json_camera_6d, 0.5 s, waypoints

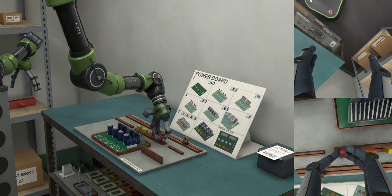R 60 166 1638, 0 96 28, -57 -23 79, 15, tips 0 -17 145, 12 15 146, -12 16 146. L -602 -57 1913, 0 96 28, -94 -10 34, 126, tips 0 75 145, 12 -74 147, -12 -74 147. Base. Camera 654, 0 -96 -28
{"right": {"position": [0.060, 0.166, 1.638], "rotation": [-0.822, 0.158, -0.547, -0.570, -0.230, 0.789], "gripper": 0.015, "thumb": [0.000, -0.017, 0.145], "index": [0.012, 0.015, 0.146], "middle": [-0.012, 0.016, 0.146]}, "left": {"position": [-0.602, -0.057, 1.913], "rotation": [-0.352, 0.263, -0.898, -0.936, -0.099, 0.338], "gripper": 0.126, "thumb": [0.000, 0.075, 0.145], "index": [0.012, -0.074, 0.147], "middle": [-0.012, -0.074, 0.147]}, "base": [0.000, 0.000, 0.000]}

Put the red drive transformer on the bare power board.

{"right": {"position": [0.055, 0.144, 1.630], "rotation": [-0.822, 0.158, -0.547, -0.570, -0.230, 0.789], "gripper": 0.000, "thumb": [0.000, -0.012, 0.143], "index": [0.012, 0.011, 0.145], "middle": [-0.012, 0.012, 0.145]}, "left": {"position": [-0.602, -0.057, 1.913], "rotation": [-0.352, 0.263, -0.898, -0.936, -0.099, 0.338], "gripper": 0.126, "thumb": [0.000, 0.075, 0.145], "index": [0.012, -0.074, 0.147], "middle": [-0.012, -0.074, 0.147]}, "base": [0.000, 0.000, 0.001]}
